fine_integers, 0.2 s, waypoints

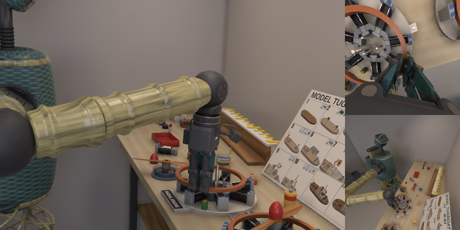R 562 -494 74, -3 3 -100, -55 -84 -1, 12. Camera 287 -1454 457, 20 96 -21, 98 -20 4
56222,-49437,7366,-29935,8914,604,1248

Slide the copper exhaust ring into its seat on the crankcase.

57703,-50015,7406,-30042,8947,153,845
